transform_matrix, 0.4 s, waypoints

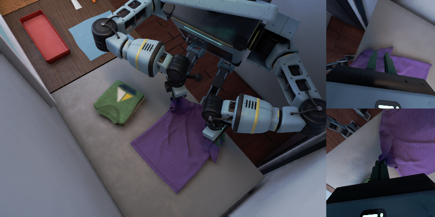R 386 12 897, 0 1 -100, 62 78 0, 2. L 455 269 878, 6 40 -91, 99 -16 -1, 20. Base. Camera 847 218 1827, -37 -21 -90, -54 84 2
right matrix: -0.784 0.621 -0.004 0.386 0.621 0.784 0.008 0.012 0.008 0.004 -1.000 0.897; gripper: 0.002
left matrix: 0.151 0.987 0.059 0.455 0.902 -0.162 0.400 0.269 0.405 -0.007 -0.914 0.878; gripper: 0.020
base: 0.000 0.000 0.000

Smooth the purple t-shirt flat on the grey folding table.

right matrix: -0.927 0.374 0.015 0.392 0.374 0.926 0.045 0.042 0.003 0.047 -0.999 0.907; gripper: 0.000
left matrix: 0.140 0.988 0.066 0.478 0.884 -0.154 0.442 0.298 0.447 -0.004 -0.895 0.879
